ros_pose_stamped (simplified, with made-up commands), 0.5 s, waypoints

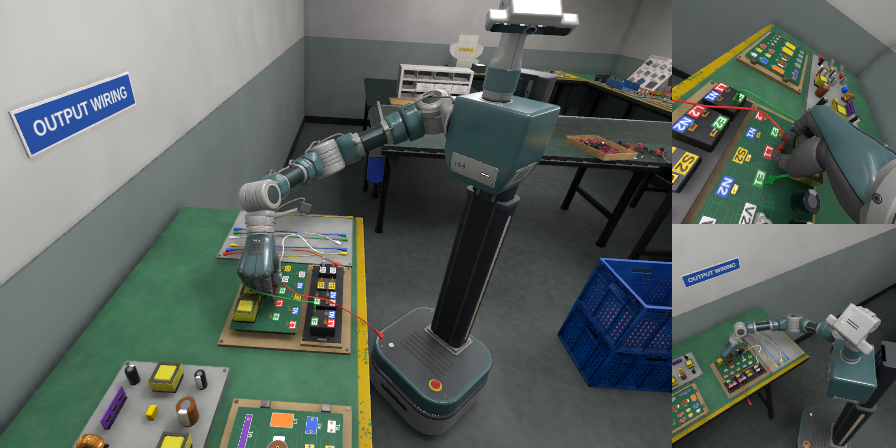R 664 -72 853, -8 17 -98, 70 71 6, 0, tips 17 36 124, 16 56 125, 6 45 63, -10 43 56, -22 42 50. Base. Camera 942 457 1425, -55 -64 -54, -78 62 5
pose: {position: {x: 0.6636, y: -0.0722, z: 0.8529}, orientation: {x: -0.377, y: -0.921, z: -0.063, w: 0.070}}
gripper: {position: 0.0000}
thumb: {thumb_x: 0.0167, thumb_y: 0.0364, thumb_z: 0.1244}
index: {index_x: 0.0160, index_y: 0.0563, index_z: 0.1254}
middle: {middle_x: 0.0062, middle_y: 0.0453, middle_z: 0.0628}
ring: {ring_x: -0.0103, ring_y: 0.0428, ring_z: 0.0557}
little: {little_x: -0.0219, little_y: 0.0418, little_z: 0.0505}
base: {forward: 0.0000, left: 0.0000, turn_left: 0.000}

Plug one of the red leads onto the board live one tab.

pose: {position: {x: 0.6634, y: -0.0742, z: 0.8459}, orientation: {x: -0.378, y: -0.921, z: -0.061, w: 0.070}}
thumb: {thumb_x: 0.0177, thumb_y: 0.0604, thumb_z: 0.1144}
index: {index_x: 0.0200, index_y: 0.0323, index_z: 0.1144}
middle: {middle_x: 0.0062, middle_y: 0.0454, middle_z: 0.0628}
ring: {ring_x: -0.0105, ring_y: 0.0431, ring_z: 0.0555}
little: {little_x: -0.0212, little_y: 0.0409, little_z: 0.0510}
base: {forward: 0.0000, left: 0.0001, turn_left: 0.000}
